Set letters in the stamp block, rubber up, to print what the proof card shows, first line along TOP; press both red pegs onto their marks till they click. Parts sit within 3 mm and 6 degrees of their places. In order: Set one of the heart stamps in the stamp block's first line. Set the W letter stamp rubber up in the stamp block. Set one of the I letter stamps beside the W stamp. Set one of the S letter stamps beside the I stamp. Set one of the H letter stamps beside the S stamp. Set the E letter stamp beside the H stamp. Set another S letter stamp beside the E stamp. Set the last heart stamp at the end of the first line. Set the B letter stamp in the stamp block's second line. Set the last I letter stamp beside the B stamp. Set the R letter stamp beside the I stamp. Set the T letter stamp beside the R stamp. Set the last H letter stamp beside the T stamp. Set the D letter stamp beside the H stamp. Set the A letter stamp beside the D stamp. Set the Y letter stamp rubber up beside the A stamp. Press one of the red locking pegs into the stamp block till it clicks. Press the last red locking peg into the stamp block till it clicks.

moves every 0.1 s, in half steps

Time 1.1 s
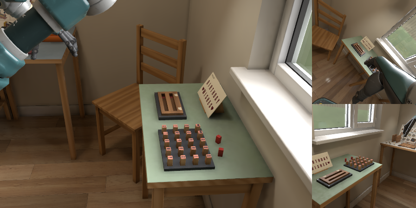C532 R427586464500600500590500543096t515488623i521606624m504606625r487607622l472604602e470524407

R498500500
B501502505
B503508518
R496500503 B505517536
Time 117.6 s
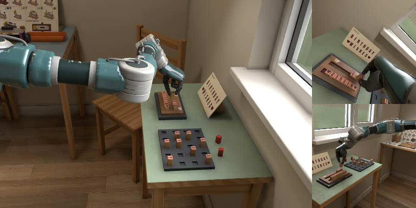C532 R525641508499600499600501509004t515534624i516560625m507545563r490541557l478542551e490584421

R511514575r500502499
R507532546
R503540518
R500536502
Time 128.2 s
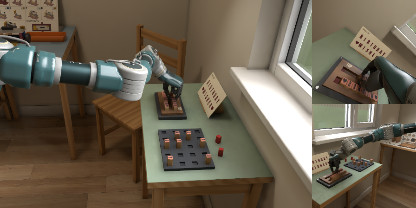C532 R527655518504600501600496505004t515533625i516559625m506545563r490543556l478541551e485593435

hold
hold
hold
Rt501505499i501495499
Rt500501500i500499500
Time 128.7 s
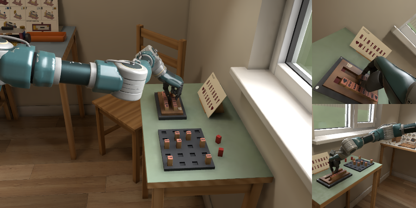C532 R527655518504600501600496505005t515532625i516559625m506545563r490543556l478541551e485593436

Rt500499500i500501500
Rt500498500i500501500
Rt500498500i500502500
Rt500497500i499503500
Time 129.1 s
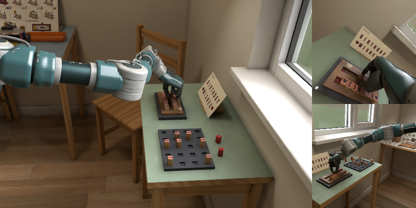C532 R527656518504600501600496505008t515530625i516561626m506545563r490543556l478541551e485593436

Rt500497500i499503500
Ri499503500m500500502r500499502l500499501
hold
Rt500498500l500500501
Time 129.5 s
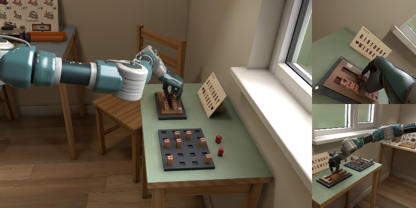C532 R527656518504600501600496505011t515529625i515565626m507545564r490542558l478541552e485593436

Rm500500502r500500501l501500501
Rt500497500l501500501
R496490501m500499501
R496474499l500500501e504484499
R501460490t500497500e508476489
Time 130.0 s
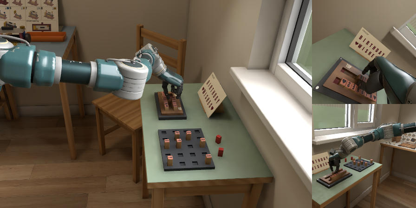C532 R527653518504600501600496505013t515527625i515565626m507544566r490542559l478541553e485592435

R508452469t501500500m500500502r500499502l500500502
R514462441t500502500m500499503r500500502l501499504
R522476412m500498504r500500502
R527492395500498502500m500499504r500500502l500499504
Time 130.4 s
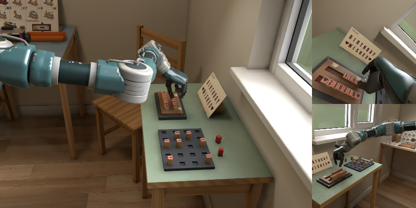C532 R531646504505600501600495505011t515528625i515565626m507542569r490541561l479540557e489588424

R528498389m500500502r500500502l500500502e509490396
R528500387498498502500m500500502r500500502l500500502e504484398
R526500389498498502500m500500502r500500502e498482401
R526500389r500500502
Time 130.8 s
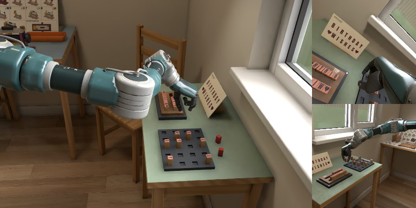C532 R537646482503600501600497506011t515528625i515565626m507542572r490541564l478539559e490585403

R528500389498498502500
R528500387m499501501r500499501
R528500389501498504500r500499501
R528500389m500501501r500499501
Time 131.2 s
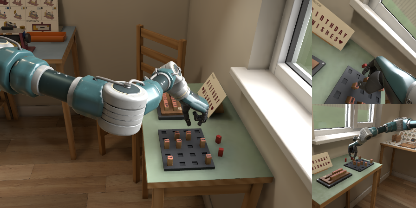C532 R543647459501600501600499507011t515528625i515565626m506543573r490540565l478539559e487582384

R528498389m500501501
R528500389498498502500m500501501
R527502391
R524510404
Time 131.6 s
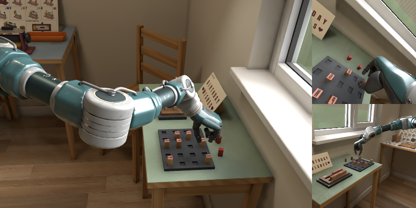C532 R549647436500600500600500508011t515528625i515565626m506543574r490540566l478539559e481578369

R516526429
R508538458
R501542482
R499532496
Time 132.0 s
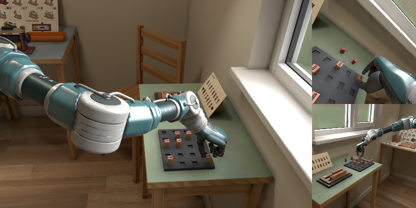C532 R552655429500600500600500508011t515528625i515565626m506543574r490540566l478539559e478578365

R496516501
hold
hold
hold
Rt500503500i501496500
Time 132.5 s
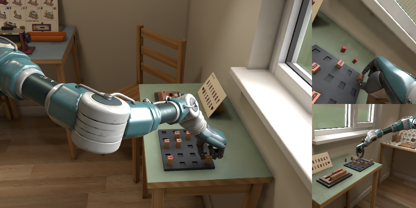C532 R551656429500600500600500508011t515528625i515565626m506543574r490540566l478539559e478578365

Rt500506500i501493500
Ri501493500
Rt500505500i501493500
Rt500503499i500495499
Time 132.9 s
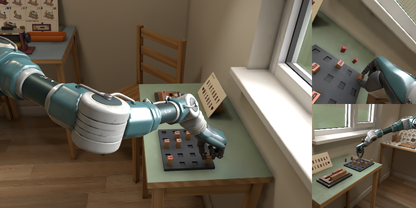C532 R552656429500600500600500508005t515532625i516560627m506544574r490540566l478539559e478578365

Rt501508497i501492496m500500498r500501498l500500498
R498498500t501510497i501491496m500500497r500500497l501500497
R498486500t501512497i502490497m500500497r500500497
R498468500t501511497m500500497r500500497l501501498
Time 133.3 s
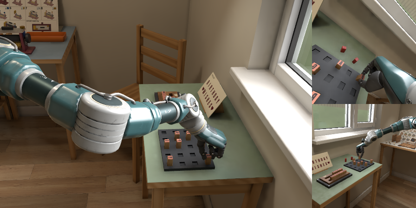C532 R552655429500600500600500508004t515533624i516559626m506544571r490540563l479539557e478578365

R495446507t501510497m500500497r500500497l501500498
R493432519m500500497r500500497l500500498e502480498
R486438546e510490515
R480456574m500500497r500501497l500500498e521502533
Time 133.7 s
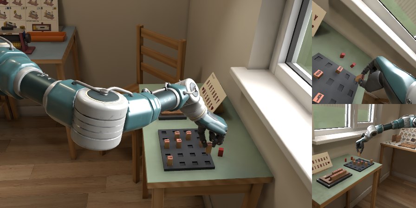C532 R551644433500600500600500508004t515533624i516559626m506544568r490540560l479540554e478575365

R473480595
R472490603m500500497r500501498l500501498
R471498605
R471498605m500500497r499501499l500501499
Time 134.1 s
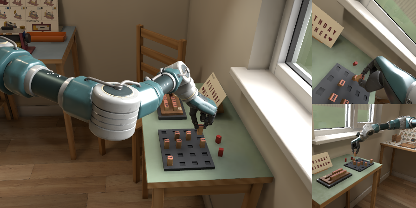C532 R545641453500600500600500508004t515533624i516559626m506544565r491541557l479541552e484578377

R471496605
R469496608e527510587
R469496608m500501499r500501499l500501499
R471496605500500500500
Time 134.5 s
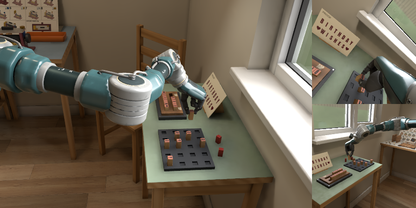C532 R540641475500600500600500508004t515533624i516559626m506544563r490542557l478541552e489581394

R471498605
R471498605
R469498606
R469498606e496506600
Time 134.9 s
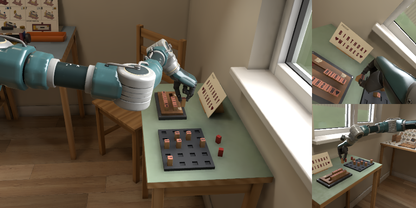C532 R534641496499600500600501508004t515533624i516559626m506545562r490543556l478542551e491584413

R471498605e491502602
R470496603
R473502593
R475510580
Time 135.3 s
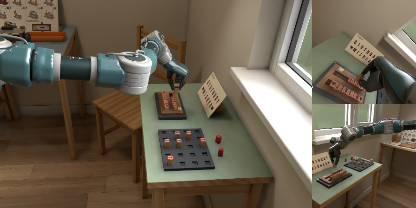C532 R529641517499600500600501508004t515533624i516559626m506545562r490543556l478542551e488585433

R481524553
R488536528
R495538505
R497530496
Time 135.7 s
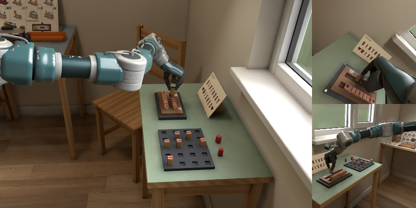C532 R527648524499600500600501508004t515533624i516559626m506545562r490543556l478542551e484588441

R497516496
R496506499
R496498501
hold
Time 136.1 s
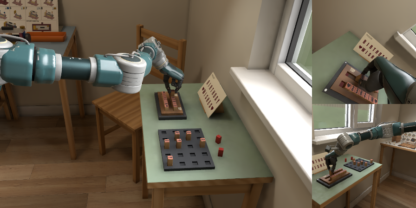C532 R526650524499600500600501508004t515533624i516559626m506545562r490543556l478542551e484590441

hold
R498500498500502498500
R496502501499506494500
R494504501501506492500
R494506501
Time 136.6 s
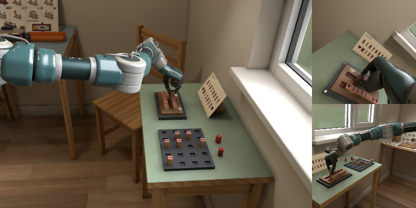C532 R526650524502600500600498506004t515533624i516559626m506545562r490543556l478542551e484590441

R498508498500502498500
R498510500
R498510498e497502507
R497510494e500498500
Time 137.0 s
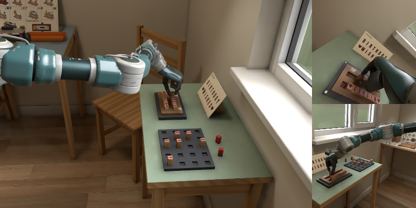C532 R526653524503600500600497505004t515533624i516559626m506545562r490543556l478542551e483591442

R499506492
R497506490t502509498i501489496
R497506492
R497508494
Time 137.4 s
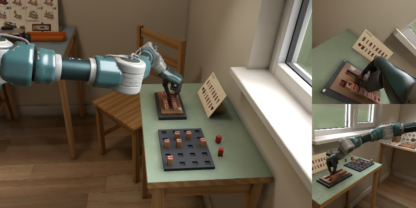C532 R526654522503600500600497505005t516532625i516558626m506545562r490543556l478542551e484591441

R498508498
hold
hold
hold
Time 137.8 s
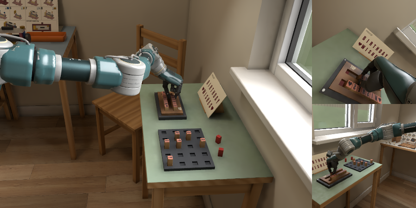C532 R527656522503600500600497505005t516532625i516558626m506545562r490543556l478542551e483591440

Rt501507498i501494498
Rt500502500i500499500
Rt500499500i500501500
Rt500498500i500501500
Rt500498500i500501500
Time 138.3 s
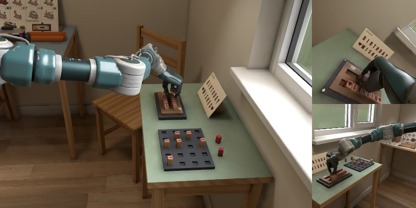C532 R527656522503600500600497505008t515530625i516560626m506545562r490543556l478542551e483591441

Rt500497500i499502500
Rt500496500i499505500m500500502r500499502l500499501
Rt500498499m500499507r500497503l501498505
Rm500499505r500498506l500499503
